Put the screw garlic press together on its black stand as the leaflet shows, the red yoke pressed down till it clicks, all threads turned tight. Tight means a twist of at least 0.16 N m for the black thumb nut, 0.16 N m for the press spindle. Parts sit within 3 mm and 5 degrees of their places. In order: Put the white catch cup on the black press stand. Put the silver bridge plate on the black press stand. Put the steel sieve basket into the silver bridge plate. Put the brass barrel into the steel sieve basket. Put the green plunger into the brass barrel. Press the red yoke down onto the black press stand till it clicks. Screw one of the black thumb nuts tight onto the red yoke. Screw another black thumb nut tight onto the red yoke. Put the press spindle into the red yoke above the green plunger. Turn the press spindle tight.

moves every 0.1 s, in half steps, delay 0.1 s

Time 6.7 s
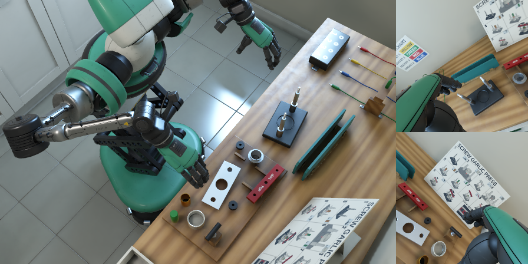C560 R488765372499600500586501448096t515488623i521606624m504606625r487607622l472604602e384737383 L542758463500600500414500551096t515512623i521394624m504394625r487393622l472396602e534743554

hold
B500497495
B499488484
B497475468
B494463454
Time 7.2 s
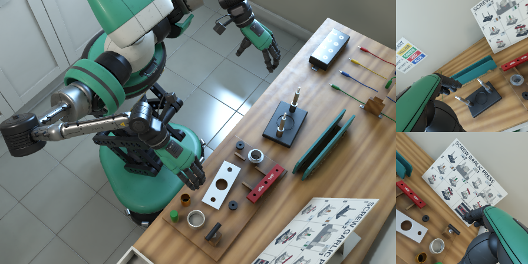C560 R482765368499600499583501445096t515488623i521606624m504606625r487607622l472604602e377737381 L540759456500600499416500555096t515512623i521394624m504394625r487393622l472396602e533743546

B493455443
B492451437
B492451435
B492455440
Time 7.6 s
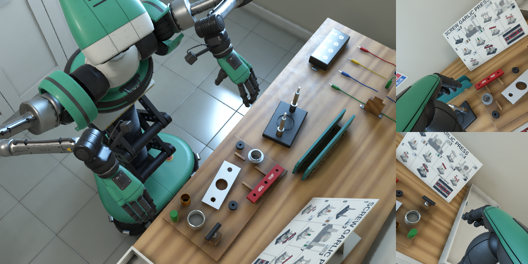C560 R445766345499600501573501432096t515488623i521606624m504606625r487607622l472604602e346737378 L517758422500600500427500568096t515512623i521394624m504394625r487393622l472396602e528743514

R502496507 B494462449
B496471462
B498483478
hold
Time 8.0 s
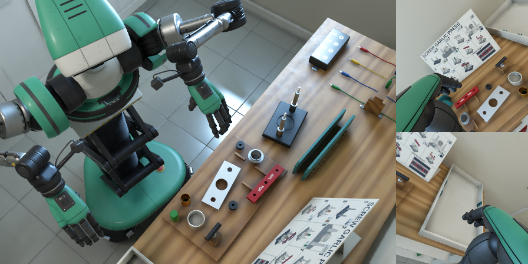C560 R419766335500600501565500424096t515488623i521606624m504606625r487607622l472604602e325737378 L499758403501600500435501576096t515512623i521394624m504394625r487393622l472396602e521743493

hold
hold
hold
hold
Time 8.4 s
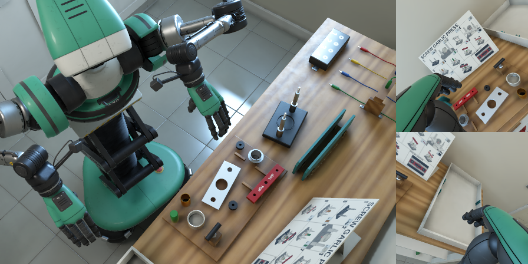C560 R421765336499600500565501424096t515488623i521606624m504606625r487607622l472604602e325737378 L501758404500600499435500576096t515512623i521394624m504394625r487393622l472396602e521743493

hold
hold
hold
E503499
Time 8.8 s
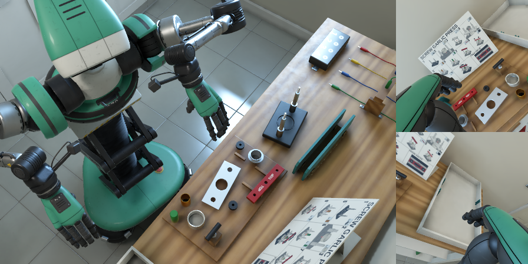C560 R420765335499600500565501424096t515488623i521606624m504606625r487607622l472604602e325737378 L500758404500600499435500576096t515512623i521394624m504394625r487393622l472396602e521743493

E521493
E552483
E585472
E606464
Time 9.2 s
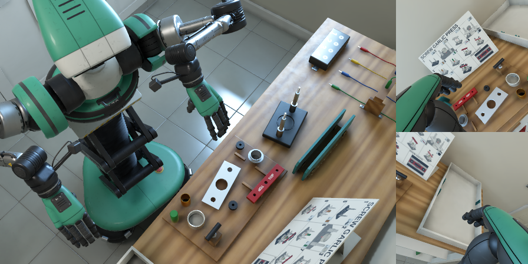C560 R420765335499600500565501424096t515488623i521606624m504606625r487607622l472604602e325737378 L500758404500600499435500576096t515512623i521394624m504394625r487393622l472396602e521743493

E606464
E584472
hold
hold
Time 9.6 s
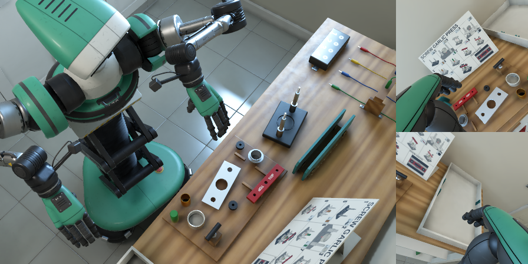C560 R420765335499600500565501424096t515488623i521606624m504606625r487607622l472604602e325737378 L500758404500600499435500576096t515512623i521394624m504394625r487393622l472396602e521743493

hold
hold
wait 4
Li501500500r500507501l500501501
Li502500500m501500500r500533498l502518507
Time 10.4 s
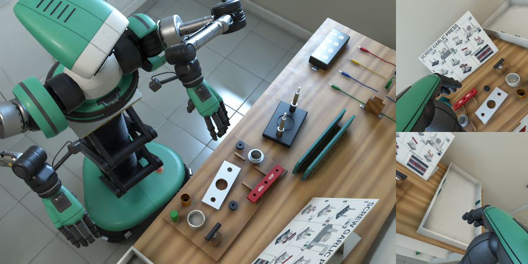C560 R420765335499600500565501424096t515488623i521606624m504606625r487607622l472604602e325737378 L500758404500600499435500576096t515512623i521394624m504394625r487393622l472396602e521743493

Lm502500500r502561474l505549500
Li502500500r502555453l507562474
Lr504530452l505543454
Lr502505472
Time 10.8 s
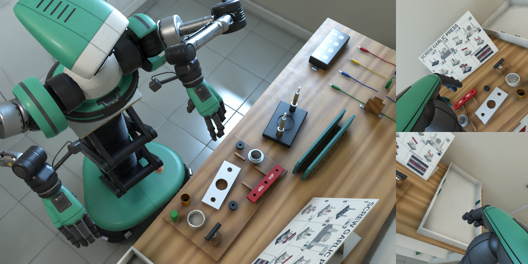C560 R420765335499600500565501424096t515488623i521606624m504606625r487607622l472604602e325737378 L500758404500600499435500576096t515512623i523395624m506394625r490458586l477456591e521743493

Lr500501488l501500480
Lr500500495
L498502492500504500500t500495501i500508501m500505500l501500496
L498508477502512499500t500490501m500511500
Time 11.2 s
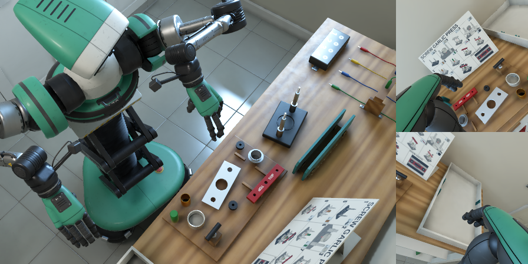C560 R420765335499600500565501424096t515488623i521606624m504606625r487607622l472604602e325737378 L500758404500600499435500576096t515512623i524395624m506394625r490460567l479461561e521743493

L495522456503520496500t500492501i500507500m500512500l500500499
L493544439503530496500t500494500i500505500m500505500
L492560428502534495500t500496501i500502500m500501500
L492568424502536495500t500483501i499508501m500507500r500500498l500500498
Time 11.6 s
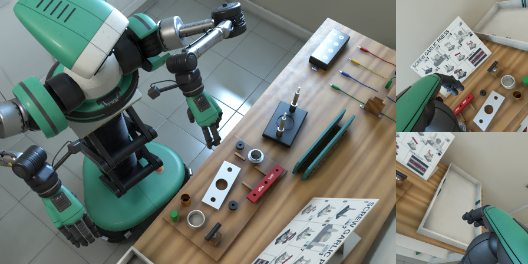C560 R420765335499600500565501424096t515488623i521606624m504606625r487607622l472604602e325737378 L499764394502600501448500585082t515502624i524405625m506405625r490460566l479461560e522746486

L491570425502536495500t500496500i500502500m500502500r500500499l501500500
L491570425502538495500t500488500i500506501m500506500r500500498l500500499e499526456
L491570425501538493500t500508499i500497500m500497500r500500501l500500501
L491570425499536494500
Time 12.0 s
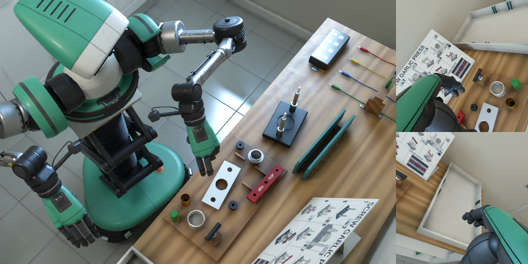C560 R420765335499600500565501424096t515488623i521606624m504606625r487607622l472604602e325737378 L498778379507600503471499596066t515491625i524410626m506410625r490460565l479461559e521751476

L492574426499536494500
L492578428499534494500
L493584435499532494500t500501500
L492592442497528495500e490542460
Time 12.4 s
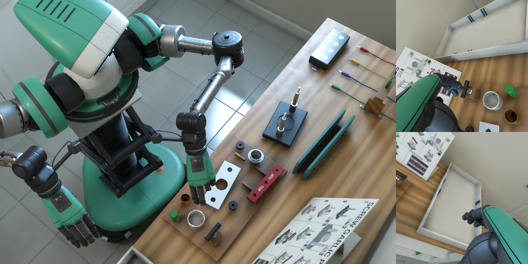C560 R420765335499600500565501424096t515488623i521606624m504606625r487607622l472604602e325737378 L496794365512599502495499600078t515500624i523407626m506406625r490460566l479461560e519759466

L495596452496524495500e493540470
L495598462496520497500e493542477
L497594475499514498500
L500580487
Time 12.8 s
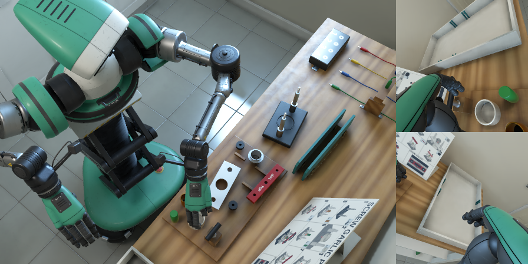C560 R420765335499600500565501424096t515488623i521606624m504606625r487607622l472604602e325737378 L495813355515599499511499599079t515500624i523407626m506406625r490460566l479461560e517767460

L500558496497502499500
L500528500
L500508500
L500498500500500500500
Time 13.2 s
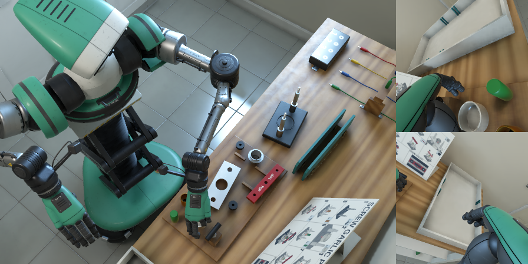C560 R420765335499600500565501424096t515488623i521606624m504606625r487607622l472604602e325737378 L495823354516599498513500599079t515500624i523407626m506406625r490460566l479461560e517771460

hold
L500496500
L502472499500494500500
L504446500500486500500
